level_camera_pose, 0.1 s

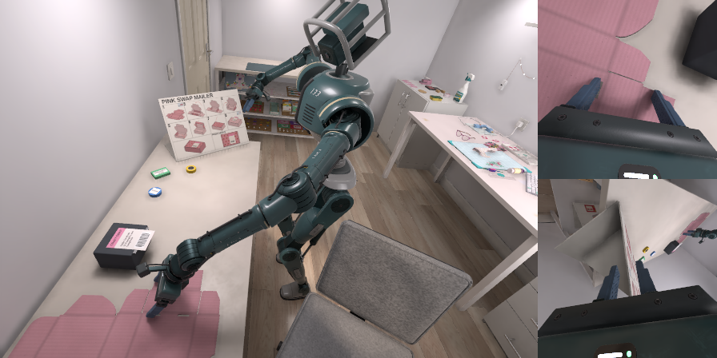R -75 566 1364, -38 63 -68, 51 -47 -72, 30. L -249 713 359, -53 84 -8, -15 0 99, 89. Base. Camera 1551, 6 61 79, 100 -10 0
R481642591462563432551453428030 L438678340447584492485500599089 B500500500

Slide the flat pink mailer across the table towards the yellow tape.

L439680340448585491484501599090
